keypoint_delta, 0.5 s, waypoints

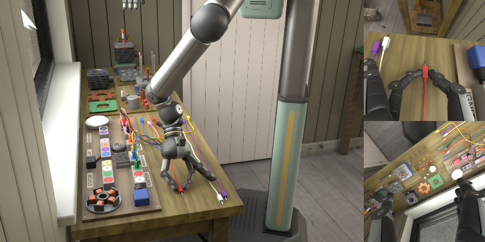R -188 232 1642, 0 100 0, -24 0 -97, 126, tips 0 -75 145, 23 74 147, 0 74 147, -23 74 147. L -10 669 966, 13 75 -65, -98 -2 -22, 10, tips 0 17 145, 23 -99 132, 0 -11 147, -23 -104 128. Base. Camera 686, 0 43 90, 100 1 0

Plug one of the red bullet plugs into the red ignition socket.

R500500499 L491448484513521530492521529t500480492i500507506m500528485r500508507
